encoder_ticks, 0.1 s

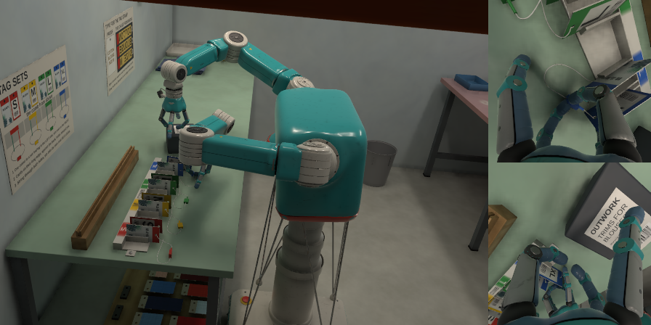R joints 110 57 -98 94 -68 78 54, 502 -208 113, -1 -1 -100, -100 0 1, 12, tips 0 -13 111, 92 0 112, 0 12 111, -96 0 108. L joints 96 10 -81 96 -114 96 125, 408 -51 16, 41 14 -90, 85 30 43, 2, tips 0 8 111, 76 0 121, 0 -8 111, -76 0 122. Torso joints 310. Base. Camera 227 1302 788, 0 -89 -46, -100 -5 8
3300,2698,938,3119,1272,2937,2660,12,0,-13,111,92,0,112,0,12,111,-96,0,108,3139,2164,1122,3143,753,3144,3467,2,0,8,111,76,0,121,0,-8,111,-76,0,122,310,0,0,2048

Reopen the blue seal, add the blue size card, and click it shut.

3299,2699,938,3119,1272,2937,2659,12,0,-13,112,96,0,108,0,12,111,-96,0,108,3135,2167,1125,3144,758,3141,3463,0,0,-5,101,76,0,122,0,10,94,-75,0,122,310,0,0,2048
